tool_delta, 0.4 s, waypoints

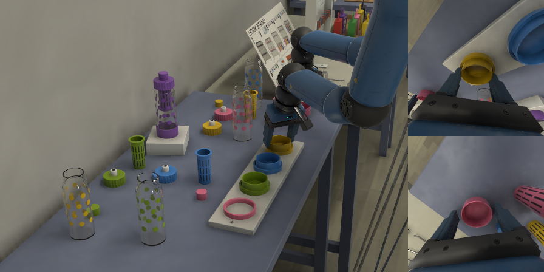R 282 765 1757, 0 100 0, -82 1 -57, 82. L 180 746 1487, -11 94 33, -94 0 -34, 63. Base. Camera 793, -2 44 90, 100 4 0

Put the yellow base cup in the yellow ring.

R500500500500500500473 L501500501500500500519 B500500500
